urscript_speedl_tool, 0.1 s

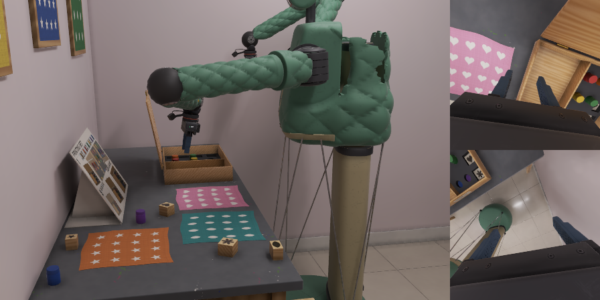R 132 242 2514, 0 100 0, 9 0 100, 110. L -173 473 1904, -17 98 -4, -24 0 97, 51. Base. Camera 635, 0 24 97, 100 1 0

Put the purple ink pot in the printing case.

speedl(in_tool([0.000, 0.000, 0.000, 0.00, 0.00, 0.00]), a=5) # right
rq_move(0) # right
speedl(in_tool([0.116, -0.204, 0.013, 0.00, 0.01, -0.15]), a=5) # left
rq_move(136) # left
set_base([0.000, 0.000, 0.00])
